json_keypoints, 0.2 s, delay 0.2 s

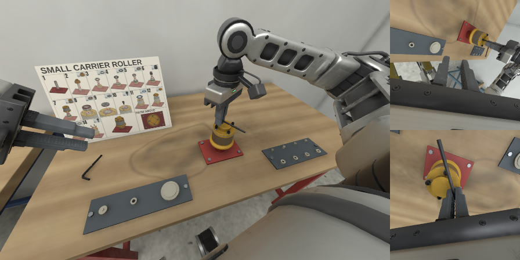R 353 -244 163, 0 0 -100, -36 93 0, 4. L 353 78 239, 1 -71 -71, 0 -71 71, 23. Base. Camera 113 -37 422, 64 -32 -70, -45 -89 0
{"right": {"points": [353.0, -243.4, 283.0, 357.5, -254.8, 163.0, 348.7, -232.2, 163.0]}, "left": {"points": [351.7, 162.8, 324.3, 353.0, 63.1, 254.3, 352.8, 93.2, 224.3]}, "base": [0.0, 0.0, 0.000]}

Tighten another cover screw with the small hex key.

{"right": {"points": [353.7, -244.3, 282.8, 358.6, -253.2, 162.9, 348.9, -235.7, 162.8]}, "left": {"points": [351.6, 162.8, 324.6, 352.8, 63.0, 254.6, 352.7, 93.1, 224.6]}}
